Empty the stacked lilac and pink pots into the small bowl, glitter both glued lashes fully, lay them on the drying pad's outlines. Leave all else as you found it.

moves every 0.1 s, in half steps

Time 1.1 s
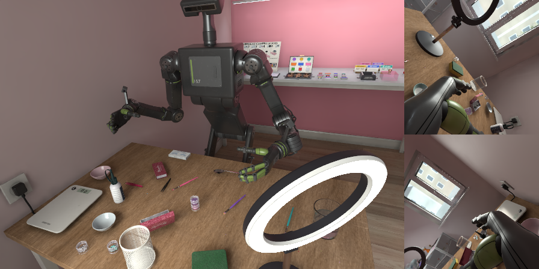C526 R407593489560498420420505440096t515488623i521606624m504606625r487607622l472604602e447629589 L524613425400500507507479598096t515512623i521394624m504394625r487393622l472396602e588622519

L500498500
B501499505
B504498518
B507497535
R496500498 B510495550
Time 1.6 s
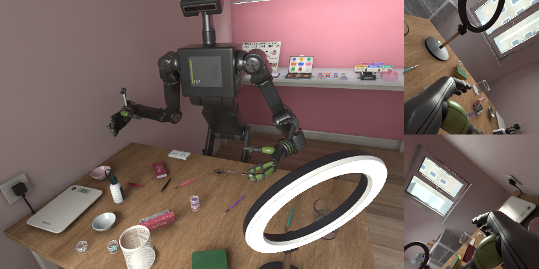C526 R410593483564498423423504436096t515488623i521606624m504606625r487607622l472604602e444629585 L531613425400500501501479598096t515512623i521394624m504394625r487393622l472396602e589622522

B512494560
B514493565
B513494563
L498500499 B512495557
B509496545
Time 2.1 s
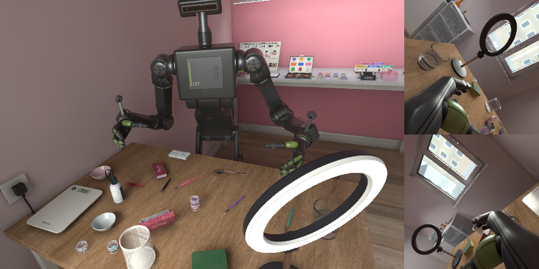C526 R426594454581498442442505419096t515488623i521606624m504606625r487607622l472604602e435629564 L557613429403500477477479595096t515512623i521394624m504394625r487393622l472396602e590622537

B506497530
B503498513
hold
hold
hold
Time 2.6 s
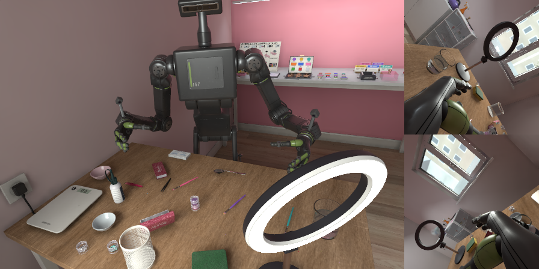C526 R429593451583498445445504417096t515488623i521606624m504606625r487607622l472604602e433629559 L561613430404500473474479594096t515512623i521394624m504394625r487393622l472396602e589622540

hold
hold
hold
R498490499e500490500 L500490500e500490500
R500474500e500476500 L500474500e500476500
R500464500e500466500 L500464500e500466500
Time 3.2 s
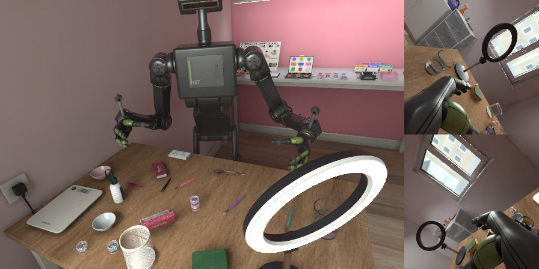C526 R429590451583498445445504417096t515488623i521606624m504606625r487607622l472604602e433626559 L561609430404500473474479594096t515512623i521394624m504394625r487393622l472396602e589620540

R500468500e502466501 L498468499e500466500
R498482499e502478501 L498480499e500480500
hold
hold
R499498502 L499498502
hold
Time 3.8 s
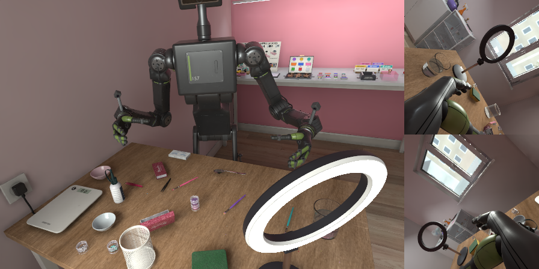C526 R429587451583498445445504417096t515488623i521606624m504606625r487607622l472604602e433622559 L561606430404500473474479594096t515512623i521394624m504394625r487393622l472396602e589615540

hold
R500498500
R503496497498498499500
R510490491498496499500
R519486486496492498500
R525480480494488498500
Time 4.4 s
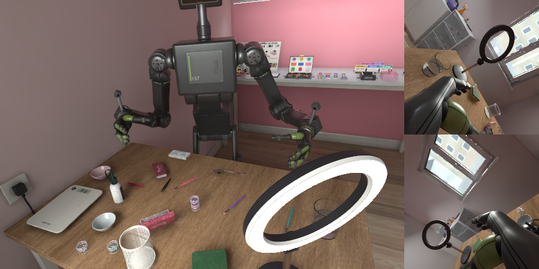C526 R432584449586496448449503414096t515488623i521606624m504606625r487607622l472604602e432622556 L561606430404500473474479594096t515512623i521394624m504394625r487393622l472396602e589615540

R533476477493486497500
R539470473493484497500
R548464472493480497500
R555458471490476498500
R560454468489474500500
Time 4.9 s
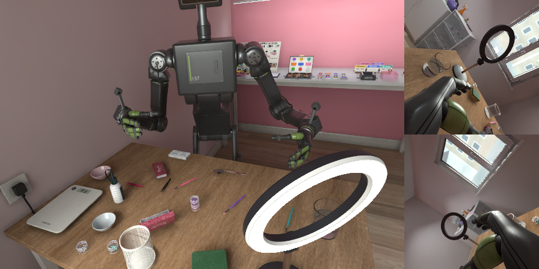C526 R444576442593491464463498407096t515488623i521606624m504606625r487607622l472604602e430622544 L561606430404500473474479594096t515512623i521394624m504394625r487393622l472396602e589615540

R566450471489472500500
R573446474488470502500
R578442478489470506500e480478423
R580440483488468508500e474470420
R581440488489466511500e478464416
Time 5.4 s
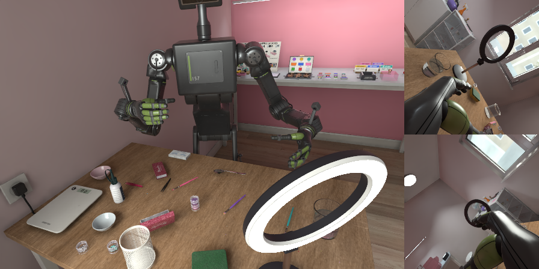C526 R467560435600493496496485401096t515488623i521606624m504606625r487607622l472604602e425617523 L561606430404500473474479594096t515512623i521394624m504394625r487393622l472396602e589615540

R583442493488466513500e482458413
R582444499489466517500e480450416
R581448503490468520500e480440416
R578452506490470524500e479432420
R570460509491472527500e479426424
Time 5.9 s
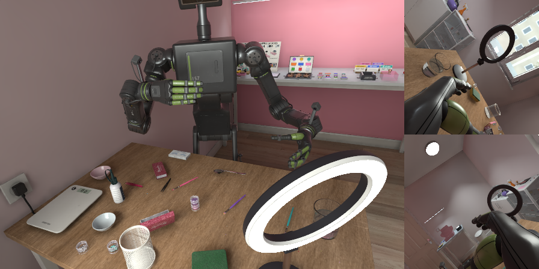C526 R490546436595513527530479407096t515488623i521606624m504606625r487607622l472604602e420602499 L561606430404500473474479594096t515512623i521394624m504394625r487393622l472396602e589615540

R561466510491474529500e479420429
R555472509492478531500e480414433
R545476507493482534500e480408442
R533478503493484534500e482402449
R522482498493488534500e482400458
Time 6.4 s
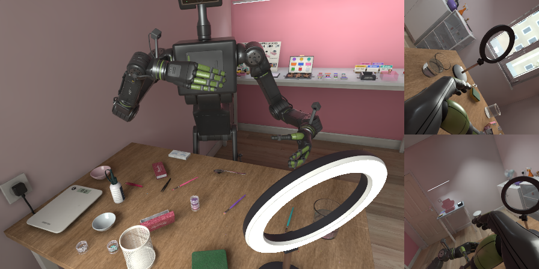C526 R503541437580543543553486416096t515488623i521606624m504606625r487607622l472604602e415577482 L561606430404500473474479594096t515512623i521394624m504394625r487393622l472396602e589615540

R513486495495494535500e483400467
R502482490495498535500e485396474
R490482487495502535500e485400483
R483478484493504532500e486406492
R475476481494506530500e486406497
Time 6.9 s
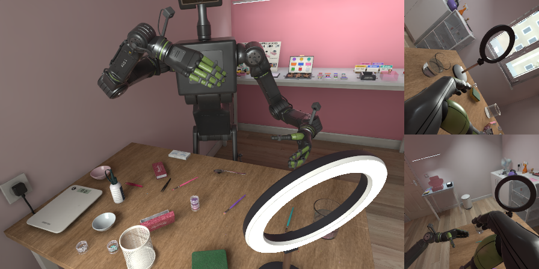C526 R502538434564565541556498417096t515488623i521606624m504606625r487607622l472604602e410550476 L561606430404500473474479594096t515512623i521394624m504394625r487393622l472396602e589615540

R467472480495510528500e487408505
R463468480494512526500e487414512
R458466481495512522500e490422515
R456462482496514520500e492426519
R453460483495514517500e494432519
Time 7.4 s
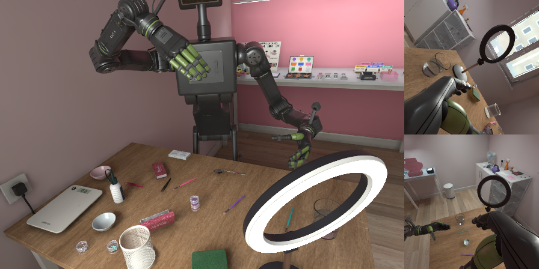C526 R490529427550581531544507411096t515488623i521606624m504606625r487607622l472604602e407527479 L561606430404500473474479594096t515512623i521394624m504394625r487393622l472396602e589615540

R456460486494514515500e493440523
R456460491495514513500e493446523
R457462493495512511500e495454522
R461464495496512509500e496460520
R465468495497512507500e497466518
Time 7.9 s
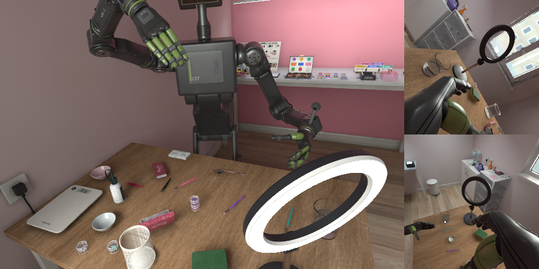C526 R479519424544587522532508406096t515488623i521606624m504606625r487607622l472604602e405513486 L561606430404500473474479594096t515512623i521394624m504394625r487393622l472396602e589615540

R471472497498508506500e498472516
R478478502498506506500e498478514
R484482502497506503500e498486510
R488488502e498494506
R493494501e502494501
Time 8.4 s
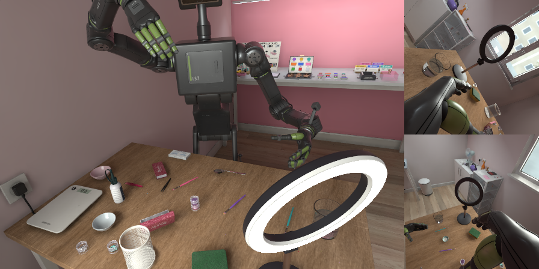C526 R474515423543589519527507404096t515488623i521606624m504606625r487607622l472604602e404508489 L561606430404500473474479594096t515512623i521394624m504394625r487393622l472396602e589615540

Re502498501
hold
hold
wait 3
R498496506
hold
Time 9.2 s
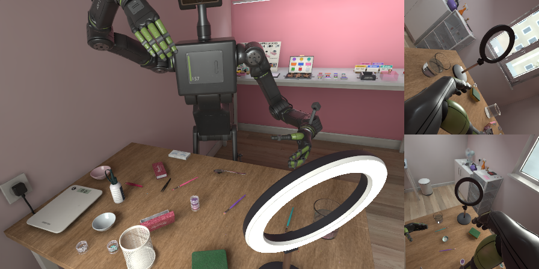C526 R474515423543589519527507404096t515488623i521606624m504606625r487607622l472604602e404508489 L561606430404500473474479594096t515512623i521394624m504394625r487393622l472396602e590615540

hold
hold
hold
L497498497499500497500
L495500491497498492500
L493500486494498489500
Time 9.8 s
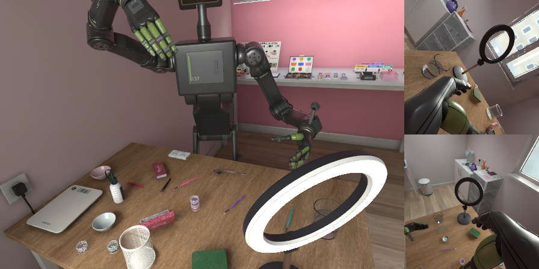C526 R474515423543589519527507404096t515488623i521606624m504606625r487607622l472604602e404508490 L560607428404503472472481594096t515512623i521394624m504394625r487393622l472396602e590615539

L490502483492498484500
L488502476489496478500
L485500468485494474500
L483498463482494469500
L480496459480494464500
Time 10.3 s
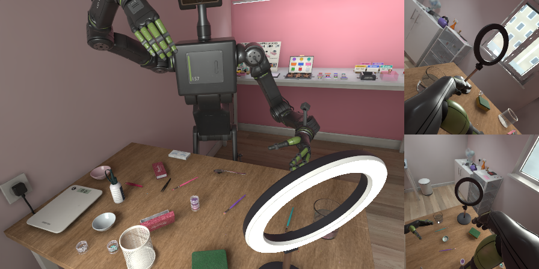C526 R474515423543589519527507404096t515488623i521606624m504606625r487607622l472604602e404508490 L557608419408522467466501594096t515512623i521394624m504394625r487393622l472396602e589616533

L481492456475494460500
L479486450472494456500
L479478446468494450500
L478470443464492446500e494492450
L476460443460492445500e495488448
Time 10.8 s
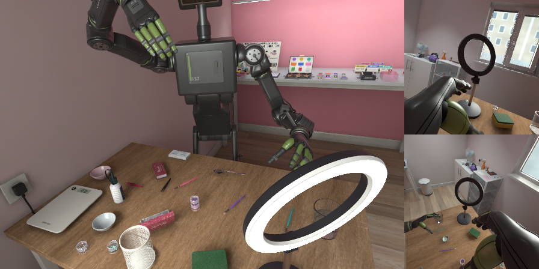C526 R474514423543589519527507404096t515488623i521606624m504606625r487607622l472604602e404508490 L552604403427548451471544585096t515512623i521394624m504394625r487393622l472396602e587614521

R498498504 L471448443455492441500e494488446
L469438444450492437500e493486443
L465424447445492432500e492482441
L461412454440490430500e492478441
L453400461434490428500e492474441
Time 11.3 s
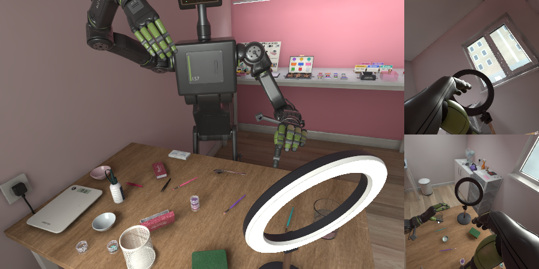C526 R474515423543589519527507404096t515488623i521606624m504606625r487607622l472604602e404508490 L544585387466549420509587549096t515512623i521394624m504394625r487393622l472396602e586610505

L445390471431492425500
L436382483428492423500
L426380496421492423500
L416382511419494424500
L407386527415494422500
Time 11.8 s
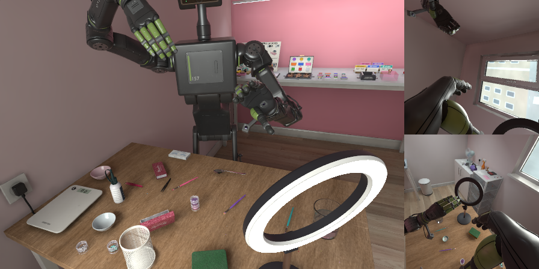C526 R474515423543589519527507404096t515488623i521606624m504606625r487607622l472604602e404507490 L527554383491501400566575495096t515512623i521394624m504394625r487393622l472396602e584600489

L399396541412496423500e497450445
L395412552411496423500e495448448
L392434559411498423500e496446451
L393452567407500421500e497442454
L399476567409500422500e498440458
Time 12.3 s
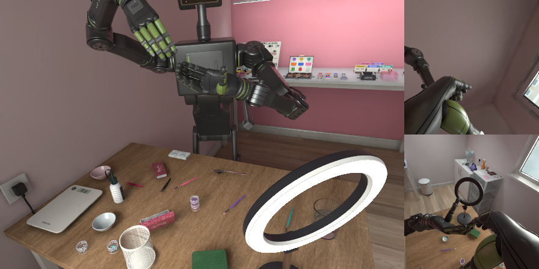C526 R474515423543589519527507404096t515488623i521606624m504606625r487607622l472604602e404508490 L494530401464432436593480469096t515512623i521394624m504394625r487393622l472396602e583586475

L408498562410502424500
L420518554412504425500
L433534544414504426500e495440470
L449548531418504426500e495446476
L465558518420504426500
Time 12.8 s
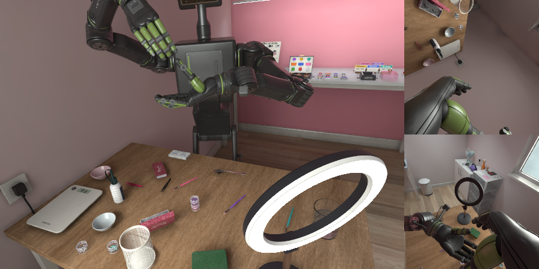C526 R474515424543589519527507404096t515488623i521606624m504606625r487607622l472604602e404507490 L473539414415447493552416514096t515512623i521394624m504394625r487393622l472396602e582570467

L483560504425504429500
L499558491430504428500
L515554478435502431500e498448488
L528548468442500435500
L537538463446500437500
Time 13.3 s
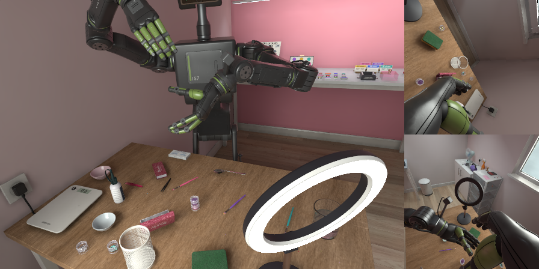C526 R474515424543589519527507404096t515488623i521606624m504606625r487607622l472604602e404507490 L475557409401512510497426567096t515512623i521394624m504394625r487393622l472396602e582555463

L544528460451500441500
L550518458457498446500
L552510458462496450500
L551502460465496453500
L547498465472496458500
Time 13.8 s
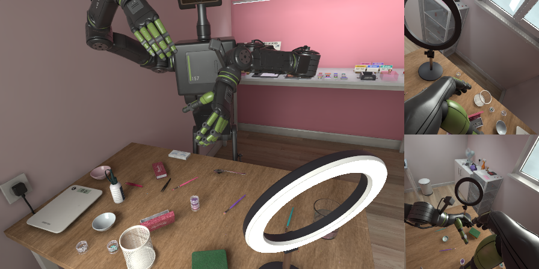C526 R474515424543589519527507404096t515488623i521606624m504606625r487607622l472604602e404507490 L489563397419559494468465588096t515512623i521394624m504394625r487393622l472396602e583543463

L543492470476496464500
L538490475480496470500
L532490481484496476500
L525490486487496484500e496498498
L516494492491498490500
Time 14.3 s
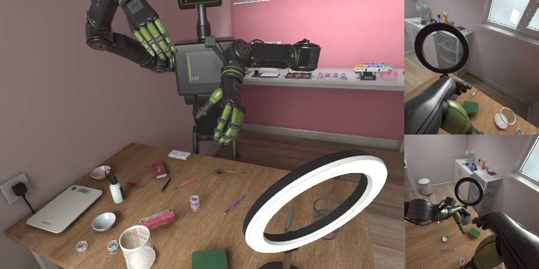C526 R474515424543589519527507404096t515488623i521606624m504606625r487607622l472604602e404507490 L499562390435574481459488590096t515512623i521394624m504394625r487393622l472396602e583538463

L508496497496500494500
hold
hold
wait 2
L500498504
L500496506
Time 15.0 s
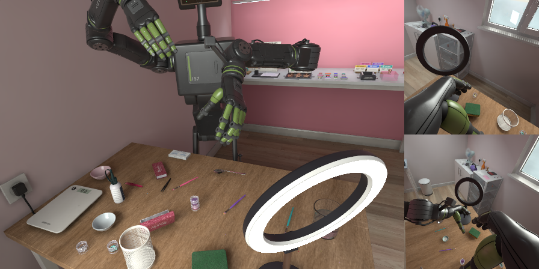C526 R474515424543589519527507404096t515488623i521606624m504606625r487607622l472604602e404508490 L499562390436575481459489591096t515512623i521394624m504394625r487393622l472396602e583538463

hold
hold
hold
R501502503 L501500503
R501512503e503516497 L501512503e498514499
R499530502e503534497 L501530503e498532499
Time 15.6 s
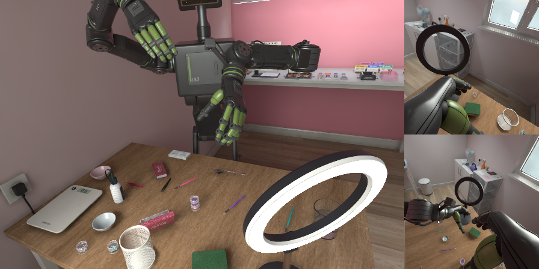C526 R474517423543589519527507404096t515488623i521606624m504606625r487607622l472604602e404509490 L499564390436575481459489591096t515512623i521394624m504394625r487393622l472396602e583539463

R498544504e503546497 L501544503e496546498
R500546504e502548496 L499546502e496548498
R501544503e502546496 L499544502e496546498
R501534503e505538498 L501534503e496540498
R501518503e507524499 L501518503e496526498
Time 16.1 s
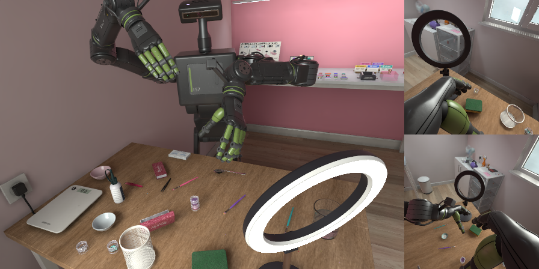C526 R474529423543588519527507404096t515488623i521606624m504606625r487607622l472604602e404521490 L499576390437575481459489591096t515512623i521394624m504394625r487393622l472396602e583551463

Re506508496
hold
hold
hold
hold
hold
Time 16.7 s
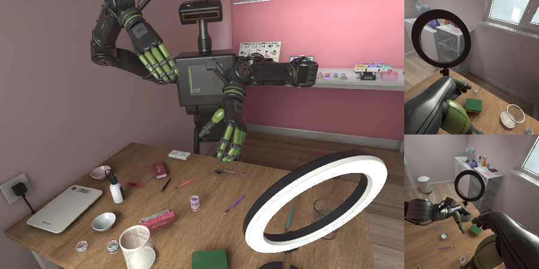C526 R474529423543589519527507404096t515488623i521606624m504606625r487607622l472604602e404522490 L499576390436575481459489591096t515512623i521394624m504394625r487393622l472396602e583552463

Li501500500r500511501l500502501
Li502500500m501500500r500542494l502524507
Li502500500m502500500r502564467l506554496
Lm502500500r503552448l507561468
Lr502524456l504538454
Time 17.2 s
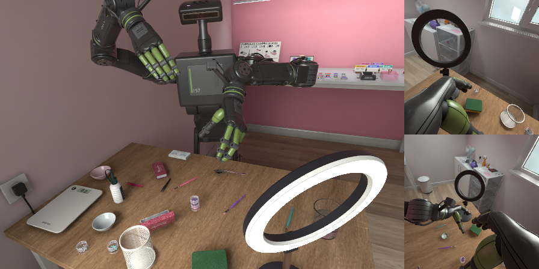C526 R474529424543589519527507404096t515488623i521606624m504606625r487607622l472604602e404522490 L499576390436575481459489591096t515512623i523394624m506394625r490460581l478458587e583552463

Ll502512463
Lr500500495l500500483
Lt500499500i501501500m500501500r500499495l501500494
L492514510500504494500t500488501i501515501m500512500
L480538522501510481500i500515501
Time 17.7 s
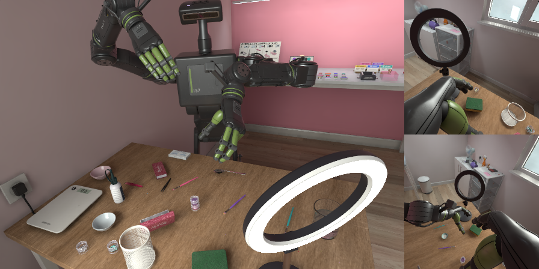C526 R474529424543589519527507404096t515488623i521606624m504606625r487607622l472604602e404522490 L499577391438576481460490591096t515509624i524399625m506397625r490460567l479461560e583552463

L473552530502516475500t500488501i500508500m500512500
L472556532501518472500t500495500i500503500m500505500
L472556532501516472500m500501500
L472556532502516473500t500492500i500505500m500503500r500500498l500500499
L472556532502516473500t500498500i500501500m500501500r500500499l500499500
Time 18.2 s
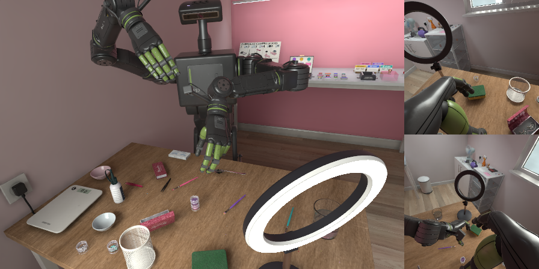C526 R474529424543589519527507404096t515488623i521606624m504606625r487607622l472604602e404522490 L492593399457590491473497596072t515497624i524410625m506408625r490460566l479461559e575553460

L472556532501516472500m500502500r501500500
L470556531501516472500t500503500i500498500r500500501l500500501
L472556532502516473500
L472556532502518473500
L472556532501518472500
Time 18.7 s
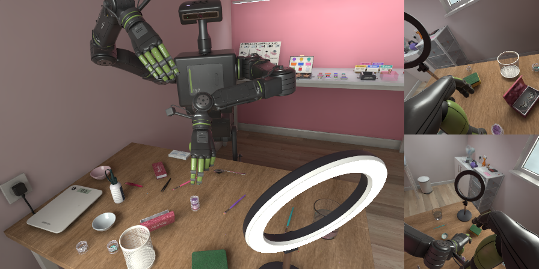C526 R474529424543589519527507404096t515488623i521606624m504606625r487607622l472604602e404522490 L484612408483599498490500600072t515497624i524410625m506410625r490460566l479461560e564556458

L472558532501516472500
L472556532502516473500
L479542524501512481500
hold
L501500503
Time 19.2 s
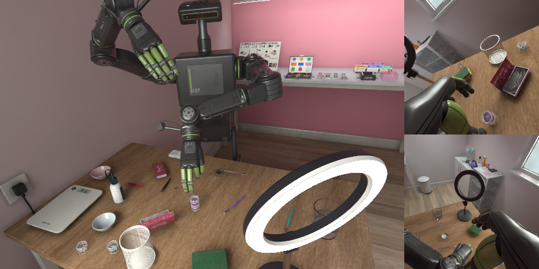C526 R473529424543588519527507404096t515488623i521606624m504606625r487607622l472604602e404522490 L479622414500600500500500600072t515497624i524410625m506410625r490460566l478461560e553559457

L504496502500500500500
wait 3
L502498501
hold
hold
L504502502t500499500i500501500m500501500
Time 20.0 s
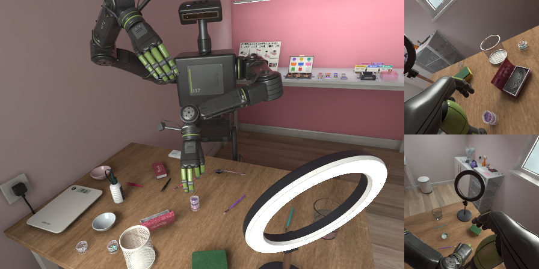C526 R473529424543588519527507404096t515488623i521606624m504606625r487607622l472604602e404522490 L479622414500600500500500600072t515497624i524410625m506410625r490460566l478461560e553559457

L506518502t500488500i500512500m500512500
L507536503t500489500i500506500m500505499r500500499l500500499
L509544504t500497500m500503500r501500500l501500500
L507540503t500497500i500504500m500504500r500500501
L505536504t500490499i499507500m500507500r500500499l501500500
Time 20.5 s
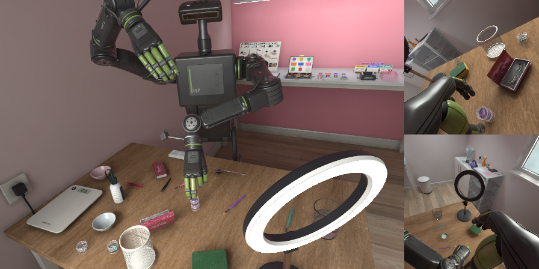C526 R473529424543588519527507404096t515488623i521606624m504606625r487607622l472604602e404522490 L481632414500600500500500600056t515488625i524417625m506417625r491460566l479461560e553563457

L505532504t502472494i499515498m500514497r499500497l500500498
L503530503t500495500i500504500m500503500r500500499l499500500
L502526501t500508501i501497500m500498501r500500501l500500501
L502526501
L501524503i500496500
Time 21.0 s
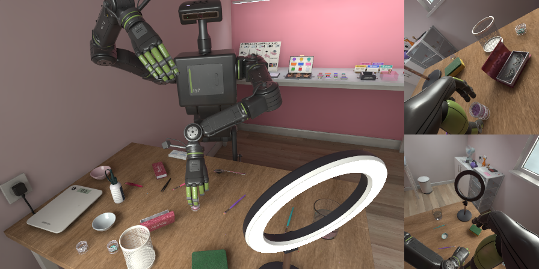C526 R473529424543588519527507404096t515488623i521606624m504606625r487607622l472604602e404522490 L481641414500600500500500600046t515483624i524422625m506422625r490460566l479461560e552568458

L501512503
hold
hold
Lt500494500i500505500m500505500
hold
Lt500494500m500505500
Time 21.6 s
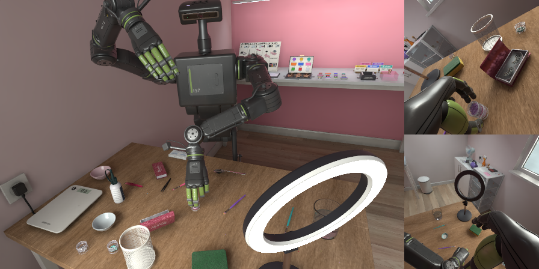C526 R473529424543588519527507404096t515488623i521606624m504606625r487607622l472604602e404522490 L481642414500600500500500600038t515480624i524426625m506426625r490460566l479461560e552569458

Lt500496500i500504500m500505500
Lt500496500i500504500m500505500
Li500504500m500505500
Lt499496500i500504500m500505500
Lt499496500i500504500m500505500
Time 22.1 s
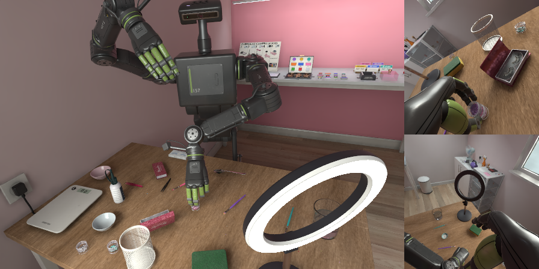C526 R473529424543588519527507404096t515488623i521606624m504606625r487607622l472604602e404522490 L481642414500600500500500600027t515475624i524432625m506433626r490460566l479461560e552569458

Lt500496500i500504500m500505500
Lt500501500i500504500m500500499
Lt500498499i500499500m500502499
Lt501485496i499505499m500508497r500500499l500500499
Lt503472491i499510497m500513495r500500497l500500497
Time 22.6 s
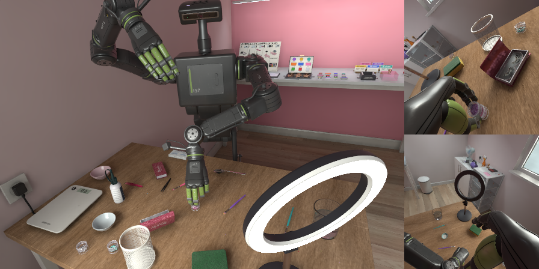C526 R473529424543588519527507404096t515488623i521606624m504606625r487607622l472604602e404522490 L481642414500600500500500600024t515473624i523434625m506435625r490460566l479461559e552569458

Li499512497m500513495l501500497
Lt502476492r500500497
Li498512496r500500497l501499497
Lm499513495
Lr500500497
